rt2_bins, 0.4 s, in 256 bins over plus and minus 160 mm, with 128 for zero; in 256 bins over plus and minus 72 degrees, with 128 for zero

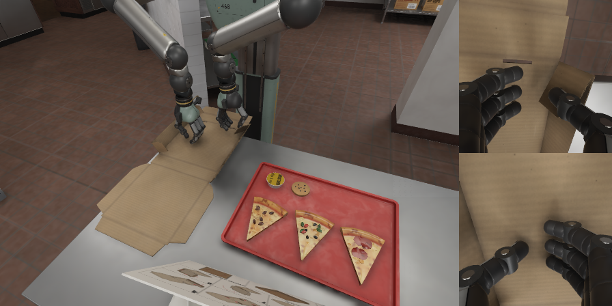R 472 -67 898, 1 1 -100, -1 100 1, 17, tips 0 -17 142, 23 18 144, 0 18 145, -23 18 145. L 370 76 925, -1 13 -99, -3 99 13, 29, tips 0 24 145, 23 -22 146, 0 -23 146, -23 -23 147. Base. Camera 1130 417 1526, -67 -32 -67, -41 91 -3

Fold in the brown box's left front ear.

0 128 127 128 128 128 128 196 128 128 128 128 128 128 128 128 128 128 128 128 152 134 166 120 127 128 195 128 128 128 128 128 128 128 128 128 128 128 128 128 128 128
